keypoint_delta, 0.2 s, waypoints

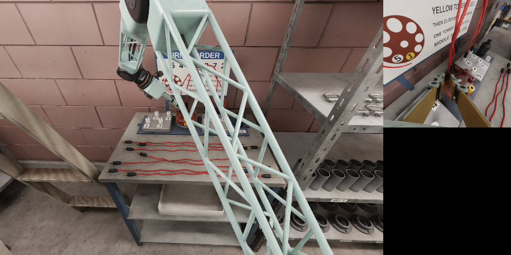R -82 474 861, 57 73 36, 54 0 -84, 15. Base. Head -12 37. Camera 612, 0 60 80, 100 0 0

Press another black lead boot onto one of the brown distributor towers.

R500516501508500485492500511 B500500500 E500500
